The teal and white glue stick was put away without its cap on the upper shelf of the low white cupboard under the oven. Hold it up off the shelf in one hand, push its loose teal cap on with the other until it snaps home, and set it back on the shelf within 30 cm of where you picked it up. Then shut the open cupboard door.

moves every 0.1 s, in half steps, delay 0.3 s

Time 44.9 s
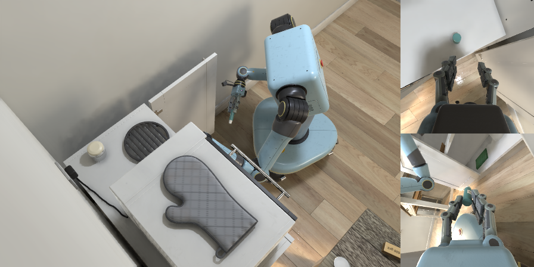C560 R539899515476531408456581539020e632875563 L468877428450586500476486596048e562872416

L489502495
hold
hold
hold
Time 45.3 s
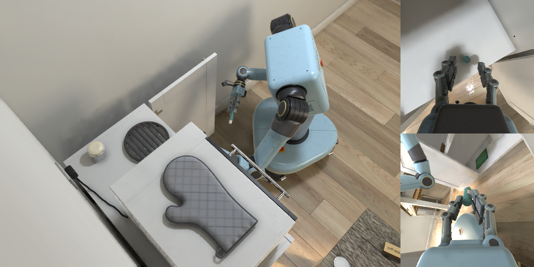C560 R539899515476531408456581539020e632875563 L459876421445583489480499598048e558871419

L494512499
L486522497
L484526496
L488522497
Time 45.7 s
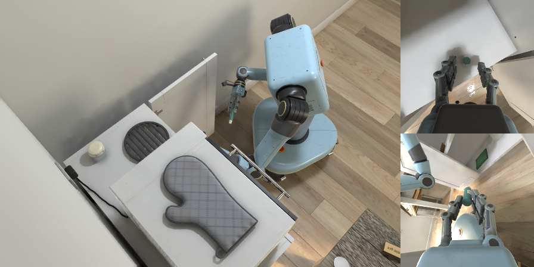C560 R539899515476531408456581539020e632875563 L459877421444582488480500598048e558871419

L494520499
L498516500
L500510500
hold
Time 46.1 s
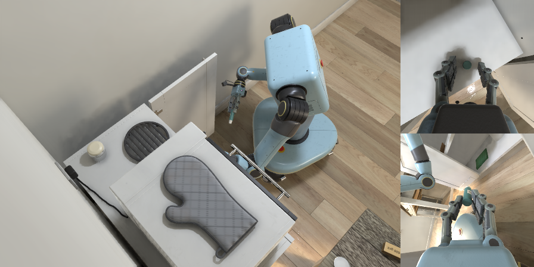C560 R539899515476531408456581539020e632875563 L456882420444582488480500598048e558872421

hold
L500498500500500500460
L500498500500500500460
L500498500500500500460
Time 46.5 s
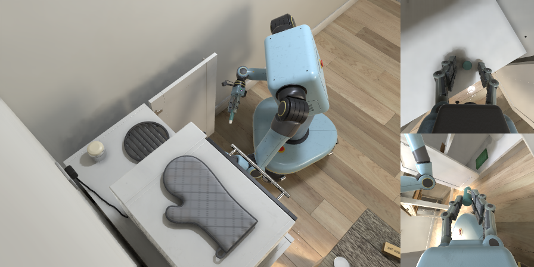C560 R539899515476531408456581539020e632875563 L456884420444582488480500598048e558872421

L500498500500500500466
hold
hold
hold
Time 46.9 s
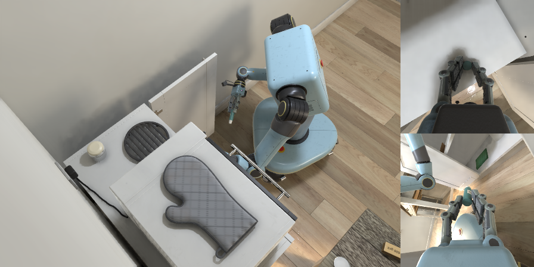C560 R539899515476531408456581539020e632875563 L456884420444582488480500598021e558872421

hold
L508486502
L517474508505500497500
L531472526517498490500
L542478545531496483500
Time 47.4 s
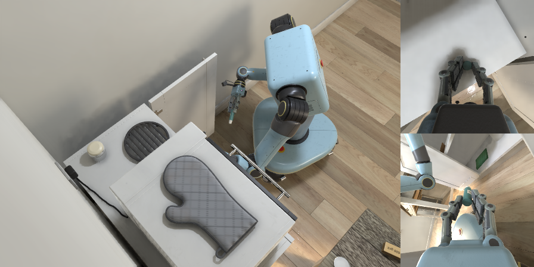C560 R539899515476531408456581539020e632875563 L456884420444582488480500598020e558872421

L555492561541496477500
L561504569546496472500
L567514572549498469500
L569520572547500466500
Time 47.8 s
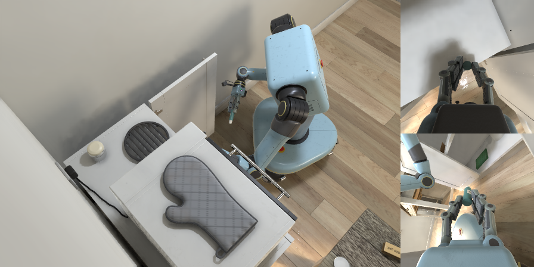C560 R539899515476531408456581538020e632875563 L463879427451587501477486596020e558871419

L571526571547500466500
L573532571547498466500
L572534569547498466500
L572538569547498468500
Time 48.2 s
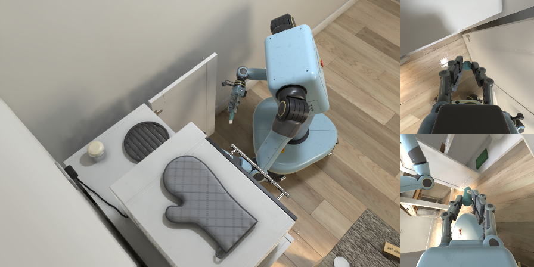C560 R539899515476531408456581538020e632875564 L477882443471591531469461587020e560871415

L572540567547496468500
L571540563547494468500
L572540561547494468500
L572540561547492468500
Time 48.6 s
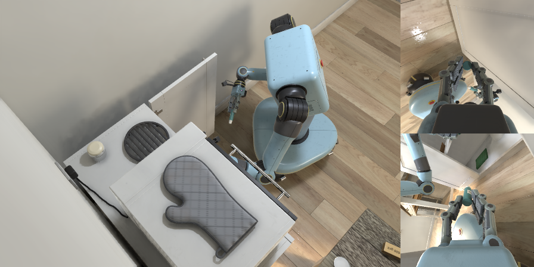C560 R539899515476531408456581539020e632875564 L493890458490580560455443569020e570873414

L572536559547492468500
L573534555547492468500
L573530555545492468500
L572526553545494468500
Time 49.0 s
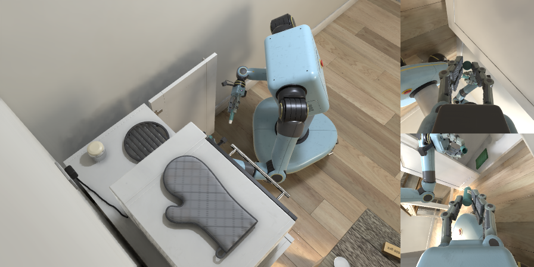C560 R539899515476531408456581539020e632875564 L508898471502555583438436544020e583877416

L567522547542494471500
L560518540535494474500
L548514530526494480500
L532510520517496488500
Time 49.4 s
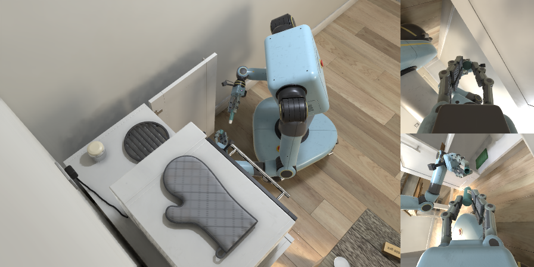C560 R539899515476531408456581539020e632875563 L523904483507523597421441519020e597880424

L518504513510498494500
L507500506
hold
L500500502
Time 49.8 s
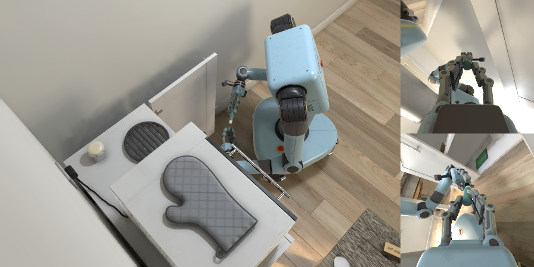C560 R539899515476531408456581539020e632875563 L532907489504504600414450506020e605881431

hold
hold
hold
L501500506502498499500
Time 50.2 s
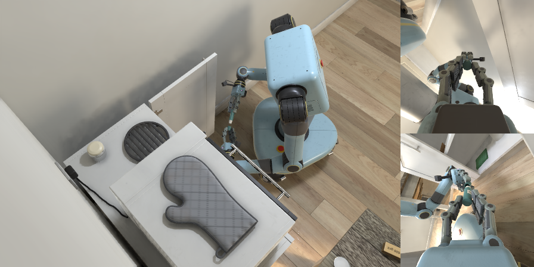C560 R539899515476531408456581539020e632875563 L533907490504504600414450505020e606881432

L499500514504498499500
L501500515
L500498508502500500500
L501498504
L501498502
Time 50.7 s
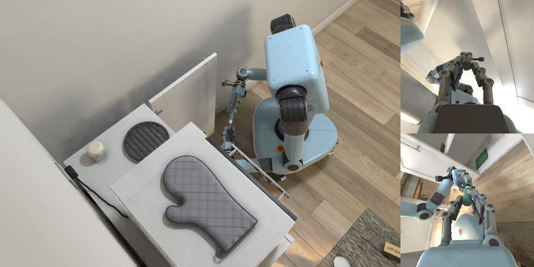C560 R539899515476531408456581539020e632875564 L532907492503502600413450503020e606881433

hold
hold
hold
L501498502
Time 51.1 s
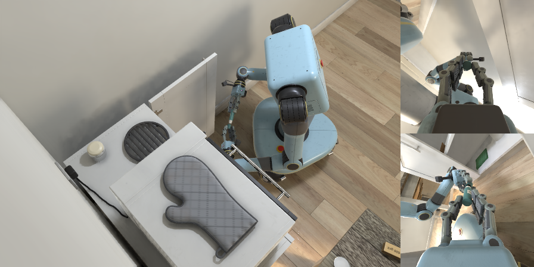C560 R539899515476531408456581538020e632875563 L533907493503501600413450503020e606881435

L502498507
L502498509500502500500
L502496507
L502496507
L502496507
L503494505496496501500
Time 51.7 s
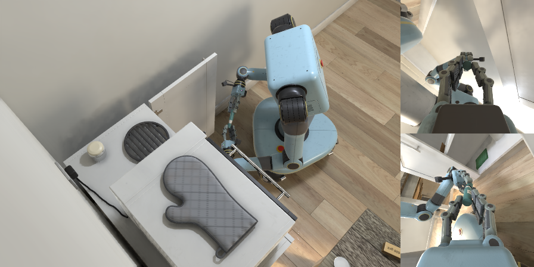C560 R539899515476531408456581539020e632875563 L533907494504501600413450504020e606881436

L505494505491494502500
L504492507489494501500
L503494505485492501500
L503492505485490501500
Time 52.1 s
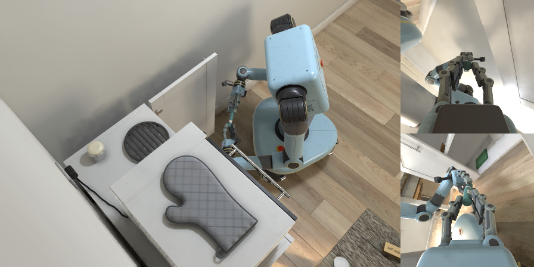C560 R539899515476531408456581538020e632875564 L534906495503502600413450504020e608881437

L504494507487492501500
L504494509492494500500
L504494509496496499500
L503494511
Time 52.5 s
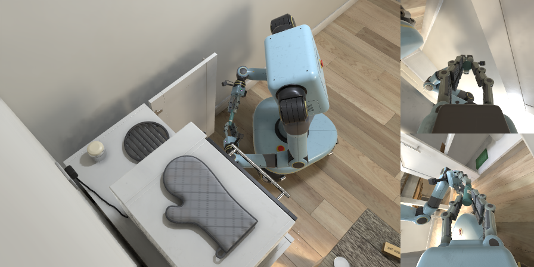C560 R539899515476531408456581538020e632875564 L534905496497513599413450504020e613880437

L503494513
L502494515
L503492513
L503494511
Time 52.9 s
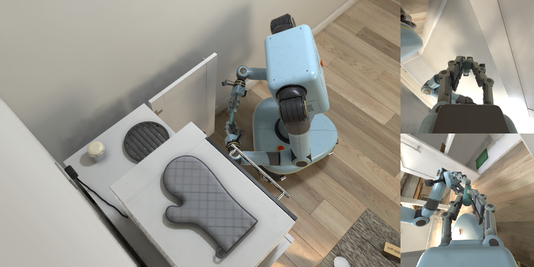C560 R539899515476531408456581538020e632875564 L535904498494518598413450503020e616879438

L502496509
L501498504
L500498500
L499500498
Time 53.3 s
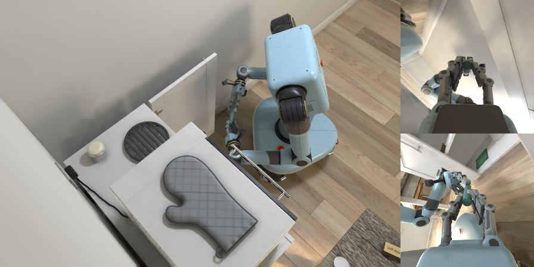C560 R539898516476530408456581538020e632874566 L535904499494518598413450504020e617879439

L499498498
hold
hold
R500502500500500500536
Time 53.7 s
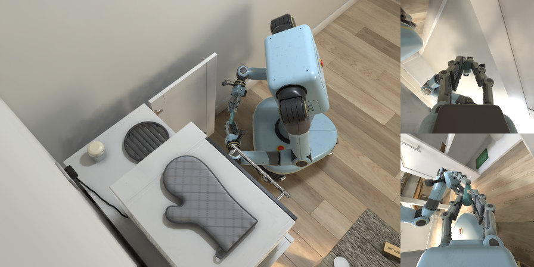C560 R539899515476531408456581538020e632875564 L535904498494518598413450504020e616879438

hold
hold
R500498500
hold
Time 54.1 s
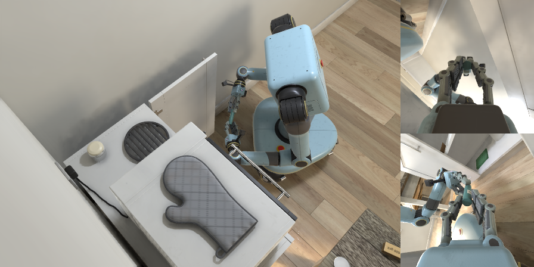C560 R539899515476530408456581538024e632875564 L535904498494517598413450504020e616879438

hold
hold
R504496509 L500500500
R508492525
